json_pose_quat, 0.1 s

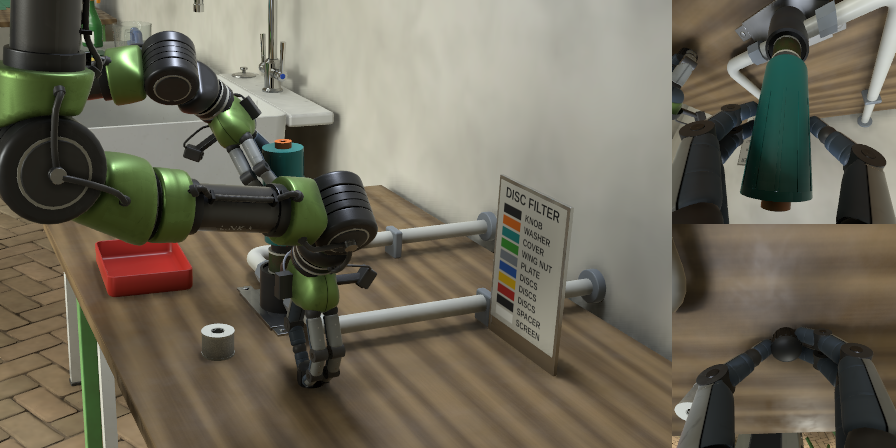R 367 -187 20, 0 -1 -100, -17 -98 1, 22, tips 0 -19 144, 12 20 146, -12 20 146. L 470 30 186, 44 -44 -79, 71 71 0, 51, tips 0 33 145, 12 -35 147, -12 -35 147. Base. Camera -310 -1112 594, 58 75 -32, 80 -60 3
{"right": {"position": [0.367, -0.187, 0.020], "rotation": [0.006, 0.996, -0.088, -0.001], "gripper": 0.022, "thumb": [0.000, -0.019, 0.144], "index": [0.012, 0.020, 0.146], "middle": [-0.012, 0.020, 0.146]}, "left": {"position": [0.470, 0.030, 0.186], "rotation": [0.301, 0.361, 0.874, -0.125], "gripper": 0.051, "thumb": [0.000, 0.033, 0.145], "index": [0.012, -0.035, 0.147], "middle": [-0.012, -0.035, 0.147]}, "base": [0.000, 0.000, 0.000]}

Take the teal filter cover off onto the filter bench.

{"right": {"position": [0.367, -0.187, 0.019], "gripper": 0.008, "thumb": [0.000, -0.014, 0.143], "index": [0.012, 0.016, 0.145], "middle": [-0.012, 0.016, 0.145]}, "left": {"position": [0.470, 0.029, 0.249], "rotation": [0.301, 0.362, 0.873, -0.126], "gripper": 0.036, "thumb": [0.000, 0.013, 0.139], "index": [0.012, -0.017, 0.143], "middle": [-0.012, -0.018, 0.143]}}
